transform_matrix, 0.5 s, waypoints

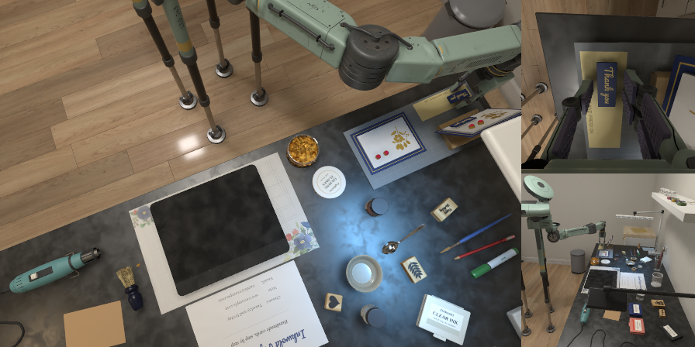R 785 300 27, 0 0 -100, 94 -34 0, 38. Base. Camera 710 -404 886, -18 16 -97, 70 72 -1
matrix: 0.343 0.939 -0.001 0.785 0.939 -0.343 0.004 0.300 0.004 -0.002 -1.000 0.027; gripper: 0.038
base: 0.000 0.000 0.000

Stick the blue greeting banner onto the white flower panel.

matrix: 0.343 0.939 0.002 0.784 0.939 -0.343 0.004 0.301 0.004 0.000 -1.000 0.027; gripper: 0.018
base: 0.000 0.001 0.000
